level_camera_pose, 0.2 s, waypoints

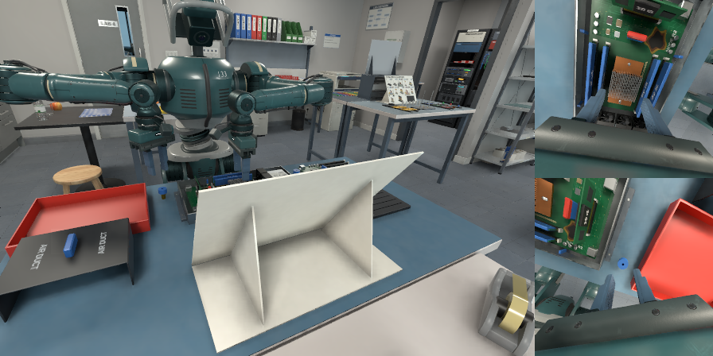R -301 316 670, 1 100 1, -49 1 -87, 33. L -65 335 714, 0 100 1, -43 0 90, 63. Base. Camera 419, 2 44 90, 100 -5 0
R425579418501600501451501413033 L484584429500600501457500590063 B500500500

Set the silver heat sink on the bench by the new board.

R424580417500600500437500422033 L482587427500600500457500590063
